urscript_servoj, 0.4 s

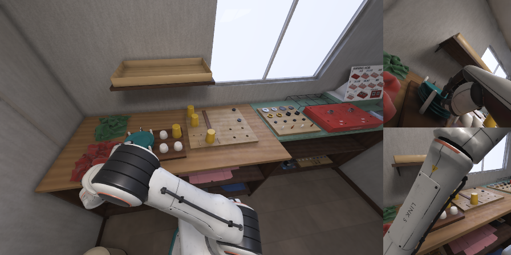R joints -69 43 101 122 -98 -6, 523 446 942, 68 -21 -71, 67 -23 71, 2, tips 21 56 177, 33 79 178, 8 79 176, -14 61 79, -31 59 72. Torso joints 521. Base. Head -8 45. Camera 22 148 1590, 70 -10 -70, -14 -99 0
servoj([-1.2070, 0.7535, 1.7565, 2.1379, -1.7190, -0.0989])
rq_move(252)
set_thumb([0.021, 0.056, 0.177])
set_index([0.033, 0.079, 0.178])
set_middle([0.008, 0.079, 0.176])
set_ring([-0.014, 0.061, 0.079])
set_little([-0.031, 0.059, 0.072])
set_torso([0.521])
set_base([0.000, 0.000, 0.0000])
set_head([-0.1413, 0.7796])

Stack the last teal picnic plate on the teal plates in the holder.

servoj([-1.2152, 0.7414, 1.7612, 2.1489, -1.7238, -0.1044])
rq_move(239)
set_thumb([0.021, 0.052, 0.177])
set_index([0.033, 0.083, 0.178])
set_middle([0.009, 0.082, 0.176])
set_ring([-0.014, 0.062, 0.079])
set_little([-0.030, 0.059, 0.072])
set_base([0.000, 0.000, -0.0004])
